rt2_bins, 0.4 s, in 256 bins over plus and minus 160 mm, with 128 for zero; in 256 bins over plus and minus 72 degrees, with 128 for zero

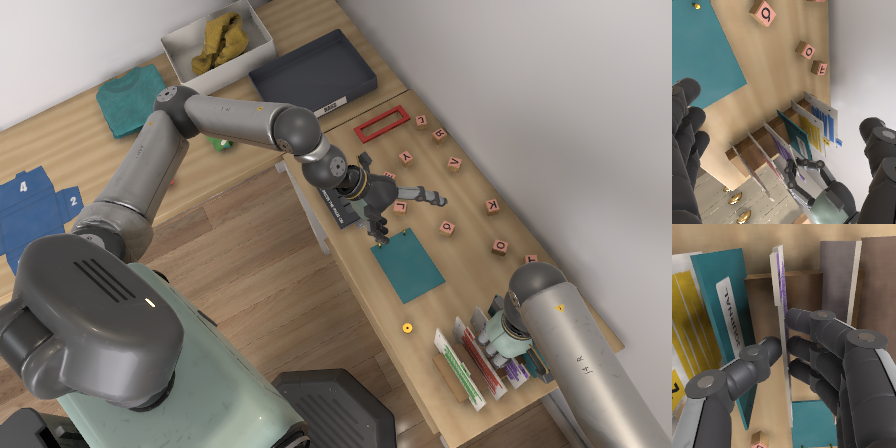R 469 -263 916, -2 0 -100, -94 34 2, 2, tips 0 -10 145, 23 10 146, 0 10 146, -23 10 146. L 532 17 1018, 38 -44 -81, 62 -53 58, 123, tips 0 71 145, 23 -69 147, 0 -69 147, -23 -69 147. Base. Camera 191 -289 1892, 24 41 -88, 68 -72 -15

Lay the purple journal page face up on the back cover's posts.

0 127 128 130 128 128 128 254 128 138 122 128 123 126 128 123 126 128 123 126 128 119 128 124 123 124 7 128 128 128 128 128 128 128 128 128 128 128 128 128 128 128
